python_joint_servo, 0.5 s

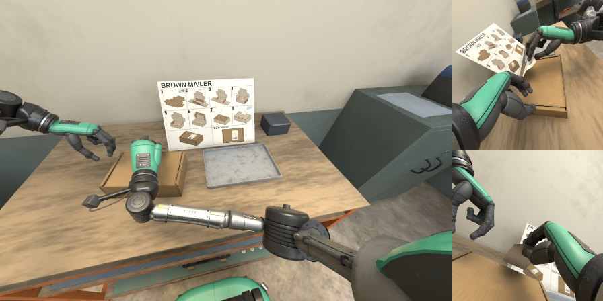R joints 44 -1 -72 88 -58 -72 89, 551 154 159, 84 11 -52, 53 -9 84, 0, tips 14 42 124, 23 51 125, 6 51 125, -10 43 56, -22 42 50. L joints 92 50 -92 54 -43 81 110, 564 294 140, -21 -19 -96, -31 94 -12, 25, tips 15 -27 125, 24 -67 125, 6 -67 125, -10 -40 66, -22 -39 59. Torso joints 233. Base. Head -12 37. Camera 145 -19 507, 69 -17 -70, -21 -98 3
right.servo_j([0.773, -0.023, -1.258, 1.529, -1.006, -1.255, 1.558])
right.gripper.move(0.000)
right.move_thumb(0.014, 0.042, 0.124)
right.move_index(0.023, 0.051, 0.125)
right.move_middle(0.006, 0.051, 0.125)
right.move_ring(-0.010, 0.043, 0.056)
right.move_little(-0.022, 0.042, 0.050)
left.servo_j([1.612, 0.873, -1.601, 0.937, -0.745, 1.419, 1.912])
left.gripper.move(0.025)
left.move_thumb(0.015, -0.027, 0.125)
left.move_index(0.024, -0.067, 0.125)
left.move_middle(0.006, -0.067, 0.125)
left.move_ring(-0.010, -0.040, 0.066)
left.move_little(-0.022, -0.039, 0.059)
torso.move(0.233)
base.move(0.000, 0.000, 0.000)
head.move(-0.216, 0.640)

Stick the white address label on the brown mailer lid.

right.servo_j([0.769, -0.015, -1.378, 1.485, -1.028, -1.341, 1.668])
right.move_thumb(0.016, 0.072, 0.108)
right.move_index(0.019, 0.035, 0.117)
right.move_middle(0.005, 0.035, 0.115)
right.move_little(-0.021, 0.042, 0.050)
left.servo_j([1.633, 0.849, -1.619, 0.967, -0.792, 1.394, 1.917])
left.move_thumb(0.015, -0.026, 0.125)
left.move_index(0.024, -0.068, 0.126)
left.move_ring(-0.010, -0.040, 0.065)
left.move_little(-0.021, -0.039, 0.060)
